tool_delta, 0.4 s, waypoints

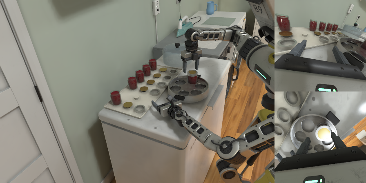R 249 647 1207, -1 100 2, 93 0 37, 70. L 57 722 1023, -40 9 91, 92 0 40, 90. Base. Camera 1619, -6 54 84, 99 10 0

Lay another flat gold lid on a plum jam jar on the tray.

R498364505505525459500 L500500500500500500500 B500500500
